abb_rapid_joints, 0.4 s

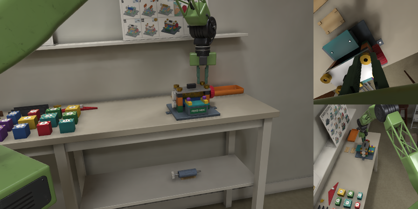R joints 5 52 84 0 44 -31, 979 -78 112, 0 0 -100, 44 -90 0, 22. Torso joints 681. Base. Camera -22 -497 382, 79 53 -32, 54 -84 -5
MoveAbsJ [4.9,51.7,84.3,0.3,44.1,-31.4], vmax, fine, tool0;
g_MoveTo 22.1;
Set_torso [680.9];
Set_base [0.0,0.0,0.0];

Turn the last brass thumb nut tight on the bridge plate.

MoveAbsJ [4.9,51.8,84.2,0.3,44.1,6.5], vmax, fine, tool0;
g_MoveTo 0.0;
Set_base [-0.1,0.1,0.0];
